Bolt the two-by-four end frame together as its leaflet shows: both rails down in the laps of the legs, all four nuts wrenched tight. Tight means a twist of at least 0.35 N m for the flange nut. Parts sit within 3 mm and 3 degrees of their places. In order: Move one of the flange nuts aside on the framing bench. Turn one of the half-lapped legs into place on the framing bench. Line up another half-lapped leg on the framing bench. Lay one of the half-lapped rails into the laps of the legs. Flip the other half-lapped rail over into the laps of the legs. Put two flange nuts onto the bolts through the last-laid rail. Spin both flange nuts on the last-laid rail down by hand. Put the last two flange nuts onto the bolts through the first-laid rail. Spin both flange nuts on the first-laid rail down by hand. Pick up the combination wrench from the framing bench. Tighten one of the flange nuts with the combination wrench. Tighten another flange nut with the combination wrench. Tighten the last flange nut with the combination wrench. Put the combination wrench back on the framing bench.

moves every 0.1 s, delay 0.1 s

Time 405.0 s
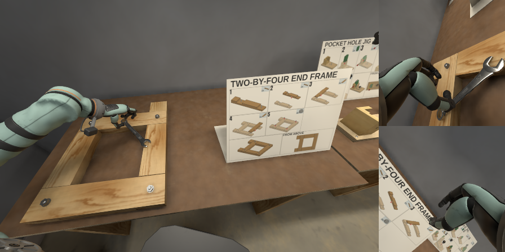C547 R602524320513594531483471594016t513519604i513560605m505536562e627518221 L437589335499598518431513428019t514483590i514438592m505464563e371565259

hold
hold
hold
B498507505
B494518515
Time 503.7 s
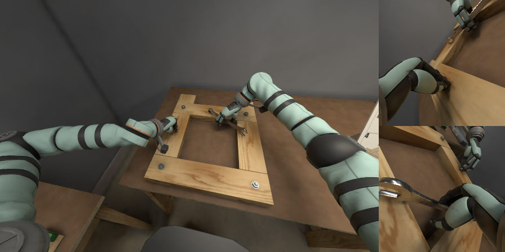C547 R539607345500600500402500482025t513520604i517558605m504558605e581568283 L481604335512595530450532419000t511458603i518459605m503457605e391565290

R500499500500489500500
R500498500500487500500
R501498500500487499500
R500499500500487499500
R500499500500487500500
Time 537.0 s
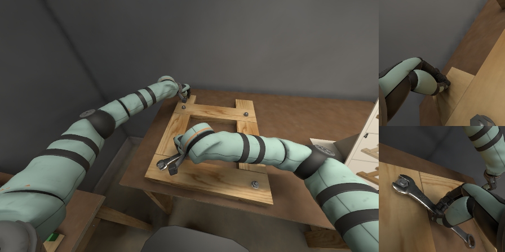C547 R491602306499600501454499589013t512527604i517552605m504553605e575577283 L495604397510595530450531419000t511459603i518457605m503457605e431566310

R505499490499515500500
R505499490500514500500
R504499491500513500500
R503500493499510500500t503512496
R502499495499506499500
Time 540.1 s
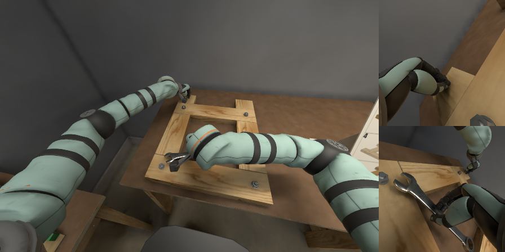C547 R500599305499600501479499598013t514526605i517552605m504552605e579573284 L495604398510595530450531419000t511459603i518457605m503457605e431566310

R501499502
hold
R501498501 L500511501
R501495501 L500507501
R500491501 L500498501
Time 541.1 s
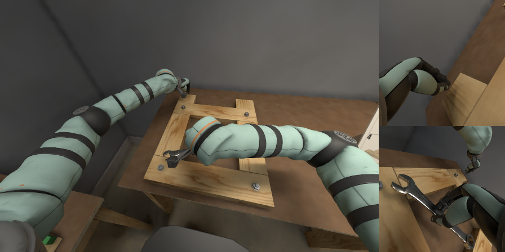C547 R500592304499600501479499598013t512526605i518551605m504552605e578565283 L494595396511594533450533420000t511460603i518457605m503458605e428562308

R500494499t503514496m499495498 L501490499
R501497500
Lt502493497i499506497m501503498
Lt502500500i499502499m500501499
L500498497t501500500i499501500m500501500
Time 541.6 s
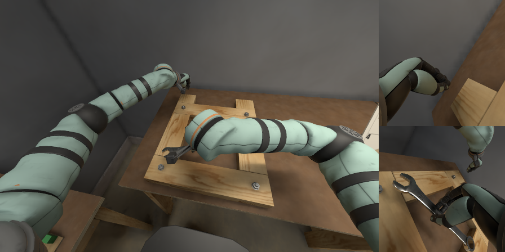C547 R500589304499600501479499598013t513526605i518551605m503551605e578563284 L494590397511593535451536421000t511460603i518457605m503458605e427561309

Li500502500
Lt501499499
Li500503499
hold
R500498497t501515495 L501500499
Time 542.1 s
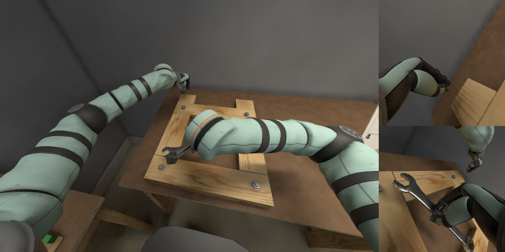C547 R500589304499600501479499598013t514526605i518551605m503551605e578563284 L494590396511593535451536421000t512463603i519457606m503458606e427561309

R500498496 Lm500501499
hold
hold
hold
B499500507
B496500522
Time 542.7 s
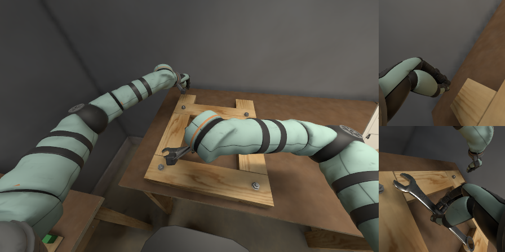C547 R500589304499600501479499598013t513526605i518551605m503551605e578562284 L494590397511593535450536421000t512463603i519457606m503458605e427561309

Rt500514496 B492499539
B489499552
B488499560
B488499562
B488499558
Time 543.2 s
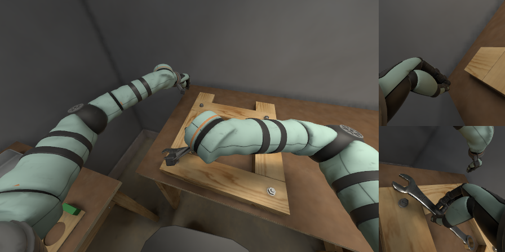C547 R500589303499600501479499598013t512526605i518551605m503551605e578562284 L494590396511593535451536421000t512463603i519457606m503458605e427561309

B490499548
R502498499 B493500533
B497500516
hold
hold
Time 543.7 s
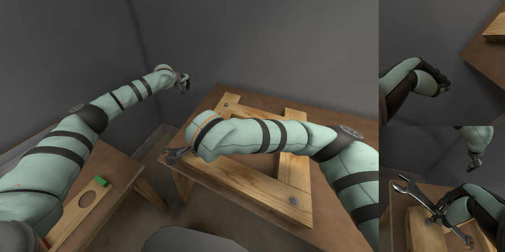C547 R500589304499600501479499598013t512526605i518551605m503551605e579563285 L495590397512593535450536421000t512463603i519457606m503458605e428561309

hold
hold
hold
hold
hold
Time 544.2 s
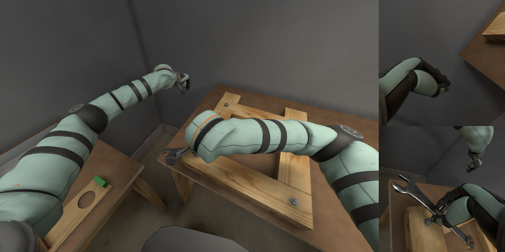C547 R500589304499600501479499598013t512526605i518551605m503551605e578562284 L494590397511593535450536421000t512463603i519457606m503458605e427561309

hold
hold
L502496493
L503494487t500500499i500500499
L505491479500500499500t500503500i500497500m500498500
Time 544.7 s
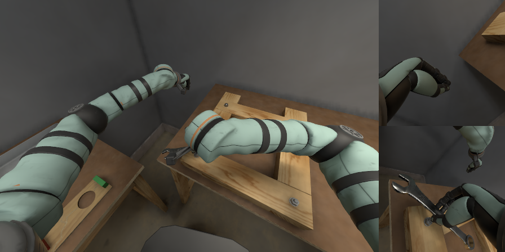C547 R500589304499600500479499598013t512526605i518551605m503551605e578562284 L495590396511593535450536421000t512463603i519457606m503458605e427561308

L509489470500500498500t500506500i500495500m500496500
L512488460500500498500t500506501m500496500
L514487453500500498500
L515490450499501498500
L515493449498501498500
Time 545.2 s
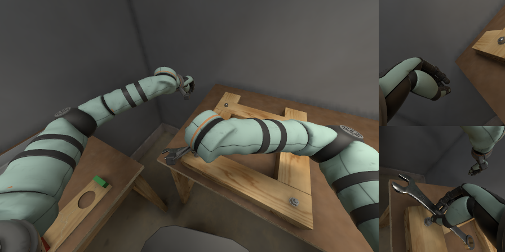C547 R500589304499600500479499598013t512526605i518551605m503551605e578562284 L500585378514592536452538421003t511469604i519452605m503454605e419562306

L515497449497501498500t501500500i499500500
L516501449497501499500t501499501i499501500e499503499
L516506449496501499500e502504500
L515510450496501499500
L514514451495501500500
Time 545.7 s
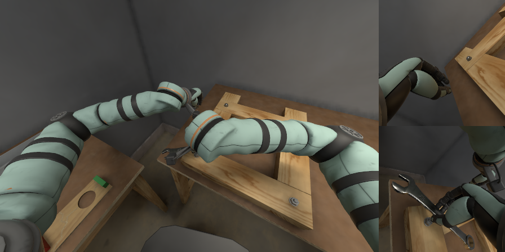C547 R500589304499600500479499598013t512526605i518551605m503551605e578562284 L508585351518593532452537420003t512469605i518453606m503454605e416564305

L513514459496501500500
L508509475499502500500
hold
hold
hold
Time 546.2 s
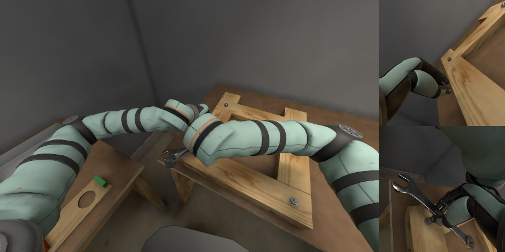C547 R500589303500600502479498598013t512526605i518551605m503551605e577562285 L513591335518595525451531418002t512468605i518453606m503454605e419568305

L499498499
L498498504
L496497512
L494497519
R502498499 L492496524
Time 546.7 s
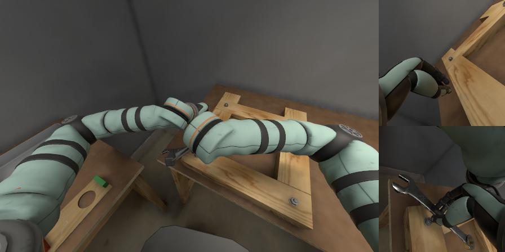C547 R500589304500600502479498598013t512526605i518551605m503551605e577562285 L512590337517595526451531418002t512468605i518453606m503454605e419568305

R504498499 L490496526
R511498499500501501500 L489496522
R518498500500502501500 L488497517
R526498501500502501500 L487497510
R534499502500503500500 L486497505
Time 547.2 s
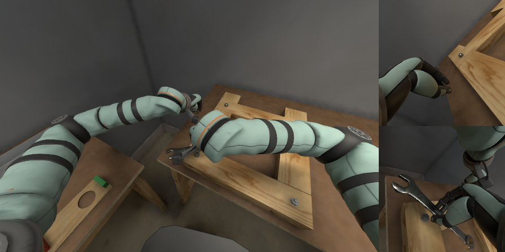C547 R504589304499600501480499598013t512526605i518551605m503551605e582562283 L506589350518595527451532419002t512468605i518453606m503454605e415566304

R539499504500504500500e533508483 L489498501
R541500507500504500500e533511480 L492499500
R541500512500505500500e531509479 L495499499
R541500517500505499500e527509479
R539500523500505499500
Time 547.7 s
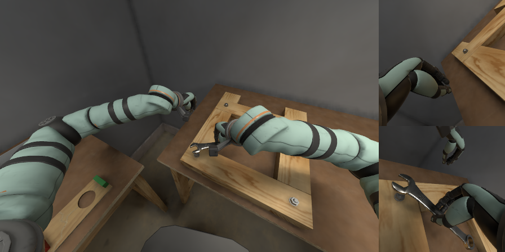C547 R525590308498600501487499599013t512526605i518551605m503551605e600566273 L500589352519594527451533419002t512468605i518453606m503454605e409565302

R538500528500505499500 L502499497
R538500531500506499500 L504500491
R536501533500506500500 L507502485
R533501536501506500500 L511504479500500499500e506504502
R530501538501506499500 L514505474
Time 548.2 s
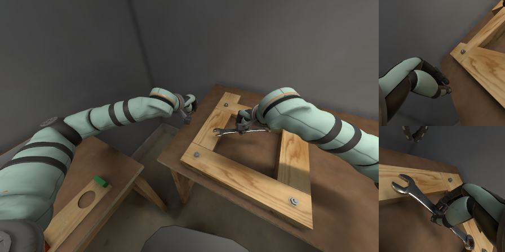C547 R547591325499600500497500600013t512526605i518551605m503551605e609569265 L502590349519594527451533419002t512468605i518453606m503454605e410566302

R527502540501506498500 L515505472
R525502542501506498500 L515506471
R523501543501506499500 L515507471499501500500
R522501543501506499500 L514507472
R520503542501505499500 L512508475
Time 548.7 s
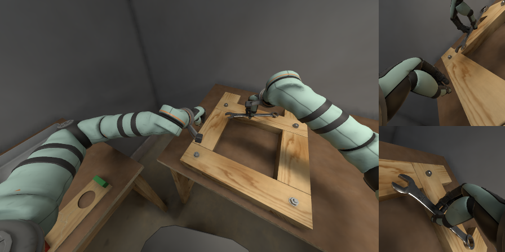C547 R562593348501600499509501600013t512526605i518551605m503551605e605569268 L510594334520594527451533419002t512468605i518453606m503454605e416571303

R517504539501504499500 L510509480499500499500
R513505535502503499500 L507510487
R508507531502502499500 L503511493
R504507525 L501508497
R501505519 L500505498
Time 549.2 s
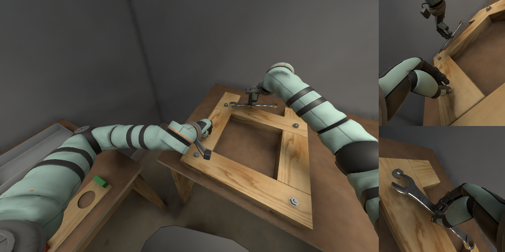C547 R572597369502600499516501599013t512525605i518551605m503551605e593567277 L515600325521594526451533419002t512468605i518453606m503454605e421578302

R500503512
R499501507
hold
R499498499
hold
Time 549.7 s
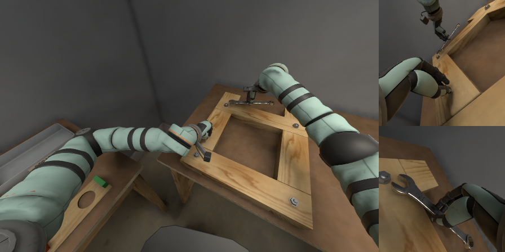C547 R573600376502600500516500599013t512525605i518551605m503551605e587565281 L515602325521594526451533419002t512468605i518453606m503454605e421579302

hold
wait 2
R499497498t502515495m500496498 L499498499
R498496498
hold
hold
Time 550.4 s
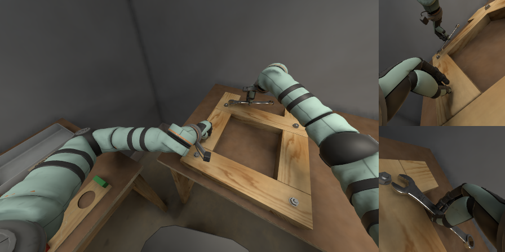C547 R573599376502600500516500599013t512526605i518551605m503552605e587565281 L515602325521594526451533419002t512468605i518453606m503454605e421579302

hold
L500500499t500495500i500505500m500505501
L500502499t501495499i500503499m501501500
L500504499t501489496i499507497m501503498
L499505499t502485494i499510496m501505497
L499505499t501490497i499508498m500504499
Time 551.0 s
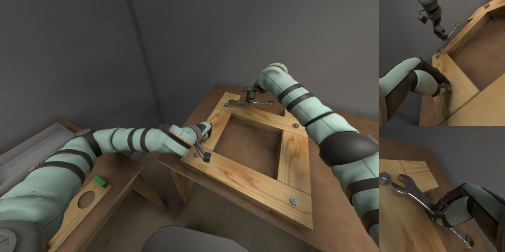C547 R573599376502600500516500599013t512526605i518551605m503552605e586565281 L515603325521594526451533419000t513464604i518456605m504456605e421580302

L500507499t501489496i499510496m500504499
L501508500
L501509501
hold
L500510501
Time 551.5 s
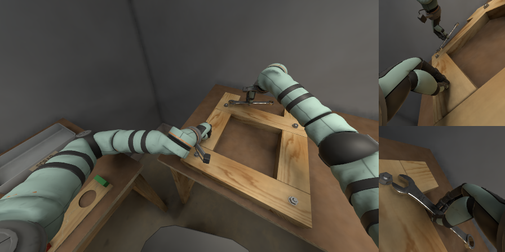C547 R573599376502600500516499599013t512526605i518551605m503552605e586565282 L515604326521594526451534420000t512459603i517455606m504457605e421581302

hold
hold
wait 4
R501499504501497499500
R502500507502494499500
R501502506501495500500
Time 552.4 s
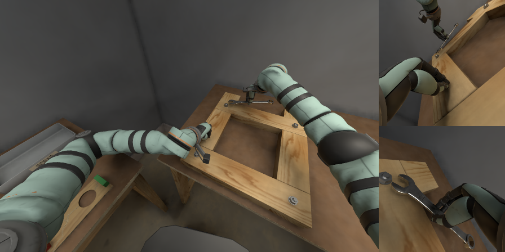C547 R573600378503600501513498599013t512526605i518551605m503552605e586564283 L515604326521594527451534420000t512459603i517454606m504456604e420581302

R500504503500497500500
R498504501
R495503500
R493501499
R493500498
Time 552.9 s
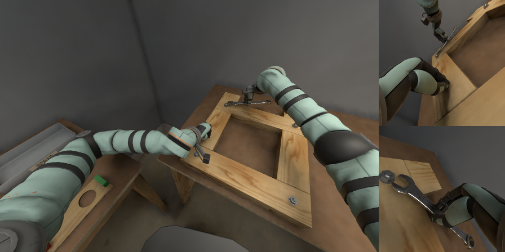C547 R572602379503600502509498600013t512526605i518551605m503552605e584565283 L515604326521594527451534420000t512459603i517454606m504456604e420581302

R493500498
R492500499
R493499499
R494499499
R495499499
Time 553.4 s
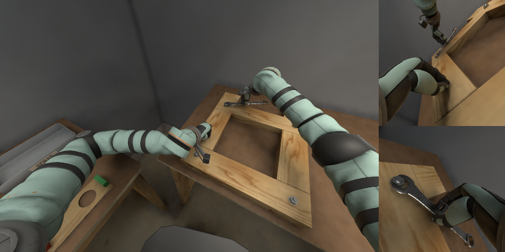C547 R568602378503600502509498600013t512526605i518551605m503552605e584566283 L515604326521594527451534420000t512459603i517454606m504456604e420581302

R497499499
R499499500
hold
hold
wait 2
R500500501
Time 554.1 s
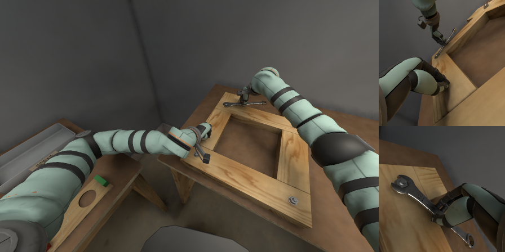C547 R567602378503600502509498600013t512526605i518551605m503552605e583566283 L515604326521594527451534420000t512459603i517454606m504456604e420581302

R501500502
hold
hold
R500500498501503500500
R500500496501506500500
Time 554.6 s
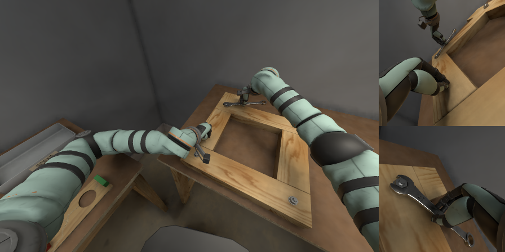C547 R567602378503600502509498600013t512526605i518551605m503552605e583566283 L515604326521594527451534420000t512459603i517454606m504456604e420581302

R499499492500511500500
R498499490500515500500
R497500488500517501500
R496500488500517501500
R495499488500518500500
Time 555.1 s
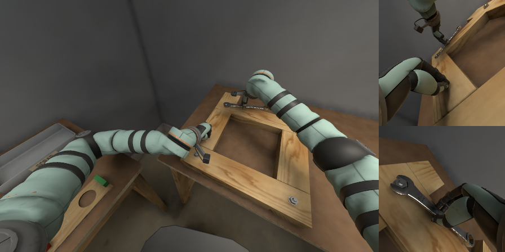C547 R566603373503600502534497594013t512526605i518551605m503552605e585569282 L515604326521594527451534420000t512459603i517454606m504456604e420581302

R493500488499518500500
R492500489499518500500
R492500489500518500500
R491500490500517500500
R492499491500516501500e488500504
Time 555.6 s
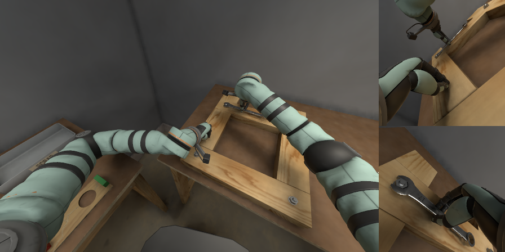C547 R563603367503600502561497579013t511526604i518551605m503552605e582572282 L515604326521594527451534420000t512459603i517454606m504456604e420581302

R493499494500512501500
R495500496499507500500
R496500498499504500500t504514496
hold
hold
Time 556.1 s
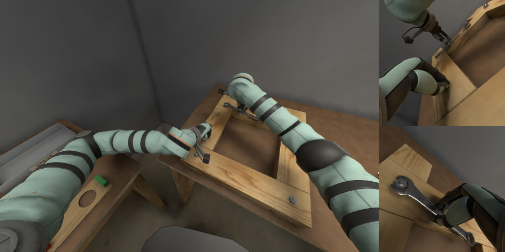C547 R561603364503600501576497565013t511526604i518551605m503552605e578573283 L515604326521594527451534420000t512459603i517454606m504456604e420581302

R497499499500502500500
R495499497500505500500
R492500495499510500500
R490500494499514500500
R489499494500516500500
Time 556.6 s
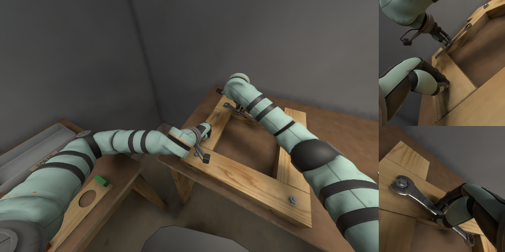C547 R559603362503600501581497558013t512526604i518551605m503553605e575573284 L515604326521594527451534420000t512459603i517454606m504456604e420581302

R488499494500516500500
R489499496500512500500
R492500498499507500500
R495500499499504500500t505512496i499489496m501493497
hold
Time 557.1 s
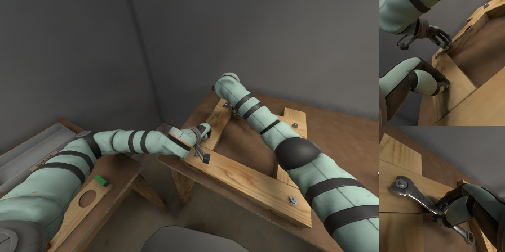C547 R555603360504600500593497537013t511527604i518552606m503553605e565573285 L515604326521594527451534420000t512459603i517454606m504456604e420581302

hold
R500499501500495501500
R502499502500492501500
R502500502500494500500
R501500501
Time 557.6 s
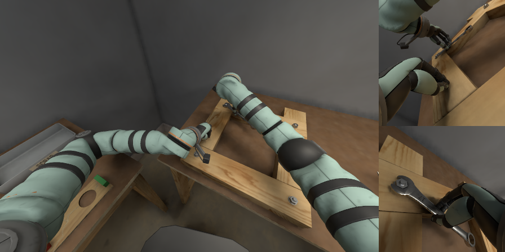C547 R556603360503600501591497541013t512526604i517551605m504552605e567574285 L515604326521594527451534420000t512459603i517454606m504456604e420581302

R501499500t504514496m500495499
R502499498
R505499495
R508499492e512505496 L501510501
R509499490
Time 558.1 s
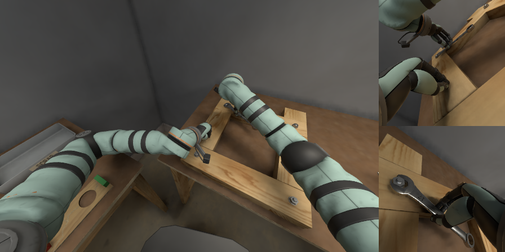C547 R558603358503600501590497543013t513525605i517551605m504552605e570575284 L515604326521594527451534420000t512459603i517454606m504456604e421581302

R509497490
R508493493
R505490496
R502493498t500515496m500497498
hold
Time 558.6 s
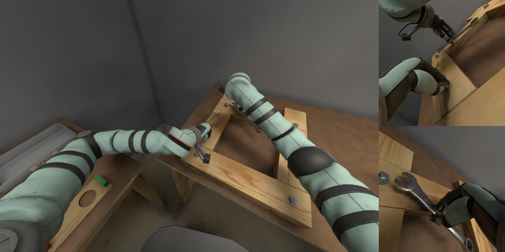C547 R561600354503600501590497543013t515525605i517551605m504551605e575578282 L515604326521594527451534420000t512459603i517454606m504456604e421581302

hold
R502499502499496500500
R505498505498492500500
R509497508497487500500
R512496510496482500500
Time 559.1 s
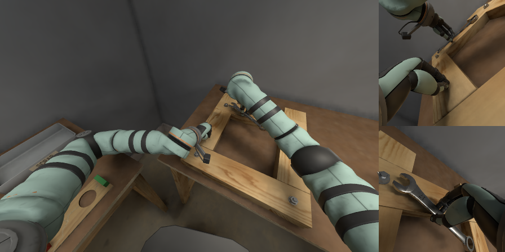C547 R563600356504600499586497551013t514525605i517551605m504551605e576577282 L515604326521594527451534420000t512459603i517454606m504456604e421581302

R514496512497480500500
R514496515497478500500
R513497517498477500500t500515495i500491497
R512498518500477501500
R511499519500477501500
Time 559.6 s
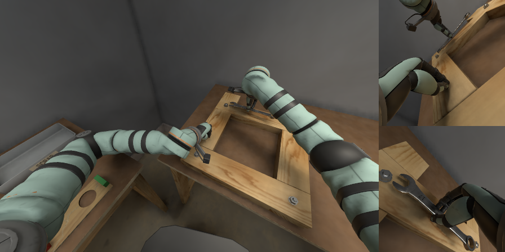C547 R569598364506600495559501581013t513526605i518551605m503551605e585571281 L515604326521594527451534420000t512459602i517454606m504456604e421581302

R510499520500477500500
R508499521501477500500
R505499522501477501500
R503500521500479501500
R501500519501480500500
